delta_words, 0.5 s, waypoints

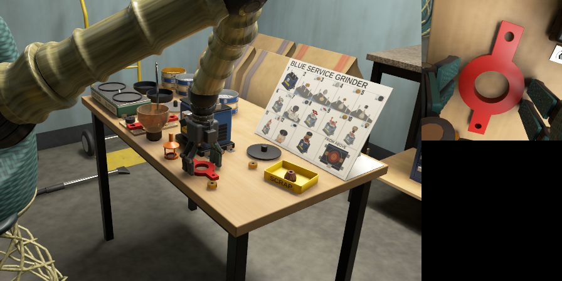R -12 594 1122, 0 100 0, 82 0 57, 88. Base. Camera 611, 1 41 91, 100 -2 0

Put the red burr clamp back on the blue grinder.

R up 13 close 14 B500500500
